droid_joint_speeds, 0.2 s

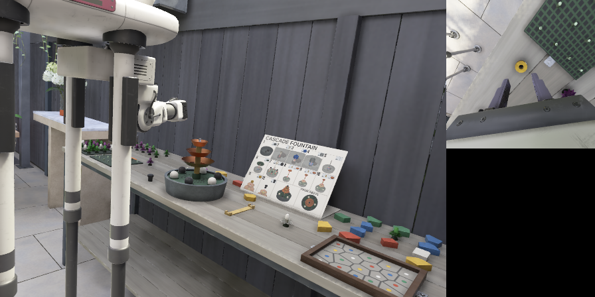R joints -25 91 -99 73 -86 81 -46, 544 539 75, -1 0 -100, 61 79 0, 46. Torso joints 690. Base. Camera -301 -890 446, 73 66 -17, 68 -72 11

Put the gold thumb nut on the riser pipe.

[-0.13, -0.11, -0.05, -0.17, -0.06, -0.10, -0.15, 0.59, 0.000, 0.000, 0.000, 0.00]
